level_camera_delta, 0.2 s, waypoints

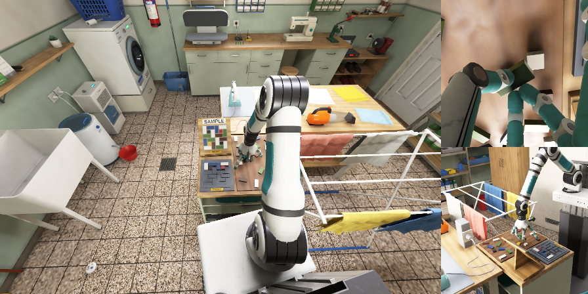R 159 818 574, 0 100 0, -47 0 89, 11, tips 0 -14 146, 94 -31 142, 7 11 145, -7 11 145, -94 -31 143. Base. Camera 885, 0 78 63, 100 0 0

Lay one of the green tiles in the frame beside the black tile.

R438500483500515501489t500512493i496502502m495491494r505491494l504501501 B500500500
